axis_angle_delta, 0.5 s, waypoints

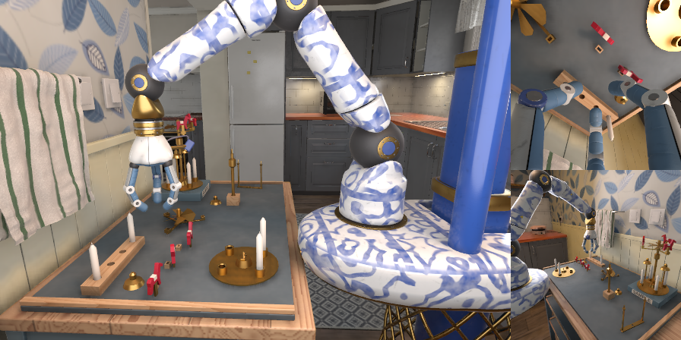R 545 37 960, 0 0 -100, -20 98 0, 38, tips 0 -27 146, 23 13 147, -24 13 147. Camera 321 668 1191, 1 -97 -25, -100 -1 -1

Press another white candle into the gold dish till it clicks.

position: 7.5 -3.0 -1.7; rotation: -0.52 -0.85 -0.09 0.5; gripper: 3.9; thumb: 0.0 0.0 0.0; index: 0.0 0.0 0.0; middle: 0.0 0.0 0.0
